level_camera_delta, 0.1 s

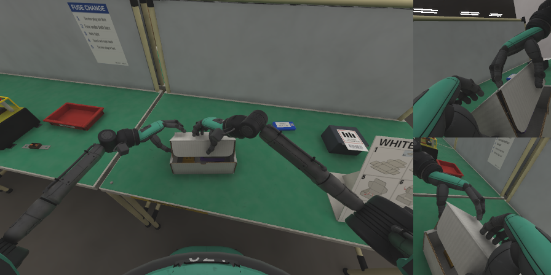R -16 437 363, -34 94 -2, -56 -19 80, 70, tips 17 4 124, 22 89 125, 4 88 125, -12 84 122, -27 86 110. L -116 459 392, 69 72 6, -50 54 -68, 74, tips 18 -3 124, 21 -92 125, 4 -92 125, -13 -92 121, -27 -92 108. Base. Head 0 46. Camera 579, 0 75 66, 100 0 0

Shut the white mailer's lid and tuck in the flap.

R501517495502500499485t498508500i500497500m500498500r500500500l500500500 L502507502501500499504t490504499i500500500m500500500r500500500l500498500 B500500500 E500500
